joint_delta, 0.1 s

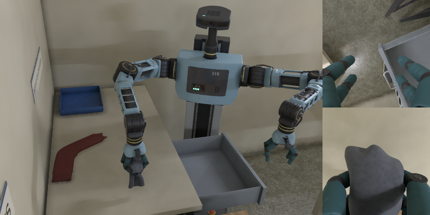R joints 105 31 -120 64 -69 76 85, 593 -243 906, 0 0 -100, -54 84 0, 15, tips 18 -15 131, 19 16 131, -19 16 131, -19 -16 131. L joints 122 69 -121 109 100 -85 127, 446 327 951, 0 0 -100, 0 -100 0, 70, tips 18 43 131, 19 -43 131, -19 -43 131, -19 43 131. Torso joints 652. Base. Camera 1534 13 1741, -86 -14 -49, -18 98 3

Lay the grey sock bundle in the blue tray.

R500500500500500500500498t500500500i500500500m500500500r500500500 L500500500500500500500501t500500500i500500500m500500500r500500500 B500500500
